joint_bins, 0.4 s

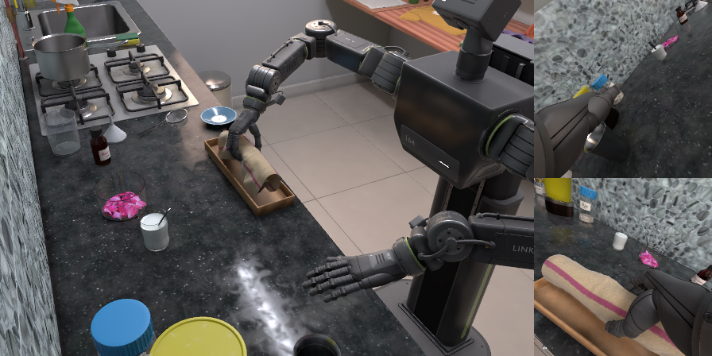R joints 119 91 -124 122 84 -44 35, 452 -310 954, -3 35 -94, 100 8 0, 43, tips 14 11 105, 18 67 105, 4 66 105, -11 64 102, -23 64 92. L joints 115 74 -116 120 70 -37 32, 525 244 1007, 23 -11 -97, -87 41 -25, 25, tips 47 -87 63, 23 -120 81, 4 -129 86, -15 -121 82, -34 -103 72. Torso joints 684. Base. Camera 933 681 1686, -38 -71 -59, -88 47 0

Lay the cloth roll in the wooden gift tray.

121 126 123 127 121 139 130 90 128 128 128 128 128 128 128 128 128 128 128 128 128 128 128 128 128 128 128 128 128 128 80 128 128 128 128 128 128 128 128 128 128 128 128 128 128 128 128 128 128 128
